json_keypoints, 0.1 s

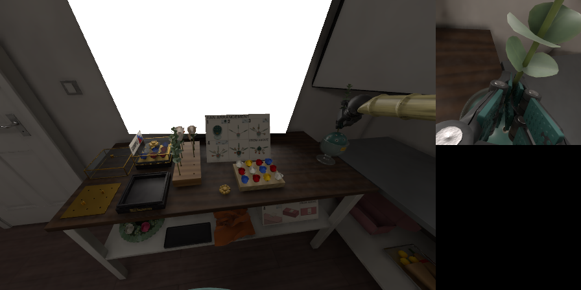R 1011 -565 1030, 68 -25 -69, -23 -96 12, 4. Base. Camera 138 13 1394, 82 13 -55, 16 -99 0
{"arm": {"points": [929.7, -534.3, 1112.7, 1013.6, -552.9, 1028.1, 1008.0, -576.1, 1031.0]}, "base": [0.0, 0.0, 0.000]}

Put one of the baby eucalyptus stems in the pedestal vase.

{"arm": {"points": [928.1, -534.3, 1106.0, 1011.4, -554.8, 1021.6, 1006.8, -574.2, 1024.0]}}
